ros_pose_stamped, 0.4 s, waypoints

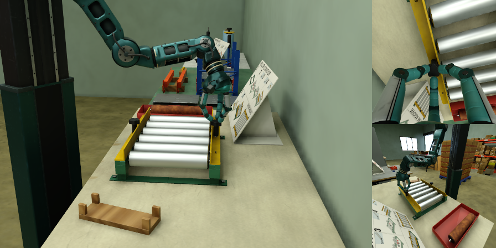R 450 291 151, -1 0 -100, -97 25 1, 22, tips 0 -19 152, 16 9 151, -17 10 153. Base. Camera 1078 -813 551, -53 78 -32, 82 57 1
pose: {position: {x: 0.4499, y: 0.2912, z: 0.1508}, orientation: {x: 0.613, y: -0.790, z: -0.003, w: 0.002}}
gripper: {position: 0.0220}
thumb: {thumb_x: 0.0000, thumb_y: -0.0191, thumb_z: 0.1522}
index: {index_x: 0.0162, index_y: 0.0094, index_z: 0.1512}
middle: {middle_x: -0.0174, middle_y: 0.0100, middle_z: 0.1526}
base: {forward: 0.0000, left: 0.0000, turn_left: 0.000}

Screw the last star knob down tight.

pose: {position: {x: 0.4498, y: 0.2921, z: 0.1446}, orientation: {x: 0.222, y: -0.975, z: 0.000, w: 0.002}}
gripper: {position: 0.0191}
thumb: {thumb_x: 0.0000, thumb_y: -0.0167, thumb_z: 0.1512}
index: {index_x: 0.0151, index_y: 0.0088, index_z: 0.1516}
middle: {middle_x: -0.0129, middle_y: 0.0075, middle_z: 0.1504}
base: {forward: 0.0000, left: 0.0000, turn_left: 0.001}
